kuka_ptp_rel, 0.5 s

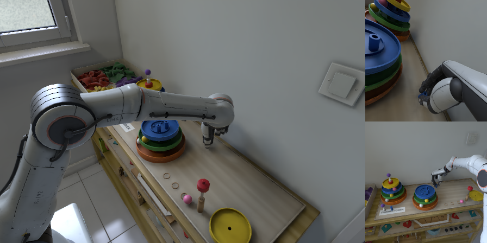R joints 6 24 88 23 56 -85, 718 42 45, 1 0 -100, 74 68 1, 5, tips 23 52 176, 34 77 178, 9 80 179, -14 58 83, -31 58 75. Torso joints 348. Base. Camera 215 -412 663, 49 62 -61, 79 -61 2

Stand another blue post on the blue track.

PTP_REL {A1 -1.07, A2 -6.79, A3 -1.36, A4 -6.24, A5 7.40, A6 4.38}
GRIP(0.0)
SET_thumb({thumb_x -0.1, thumb_y 2.7, thumb_z -0.7})
SET_index({index_x -0.7, index_y -1.2, index_z -0.3})
SET_ring({ring_x -1.0, ring_y 1.7, ring_z -1.3})
SET_little({little_x -0.3, little_y 0.6, little_z -1.6})
